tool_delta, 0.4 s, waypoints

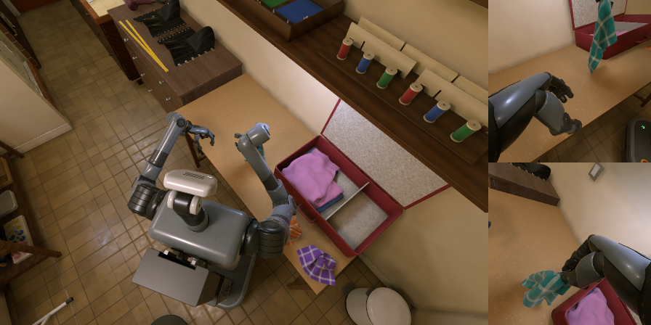R 67 942 628, 0 100 1, 22 -1 97, 0, tips 16 36 123, 24 49 124, 6 48 123, -14 43 56. L -206 1101 696, 19 90 -39, -89 -2 -46, 50, tips 17 -14 124, 27 -80 125, 6 -80 125, -13 -40 67. Base. Camera 1218, 0 88 47, 100 0 0

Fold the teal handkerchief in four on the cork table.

R500500500500500500500t505534483i499481491m500485491r500500501 L500500500500500500501t500500500i500500500m500500500r500500500 B500500500
